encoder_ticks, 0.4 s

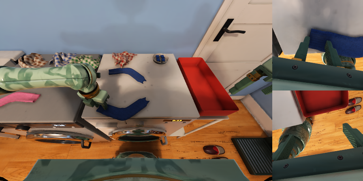R joints 106 89 -76 126 151 -133 87, 354 -405 1035, 1 1 -100, 0 -100 -1, 110. L joints 91 49 -93 131 113 -105 99, 370 175 878, -2 -1 -100, -29 -96 1, 36. Torso joints 269. Base. Head 0 54. Camera 167 0 1294, 58 0 -81, 0 -100 0
3254,3063,1186,3477,3766,532,3041,110,3082,2604,994,3541,3329,858,3175,36,269,0,0,2048,2048,2666

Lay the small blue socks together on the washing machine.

3254,3063,1186,3477,3766,532,3040,110,3054,2602,987,3534,3290,871,3166,36,269,0,0,2048,2048,2666
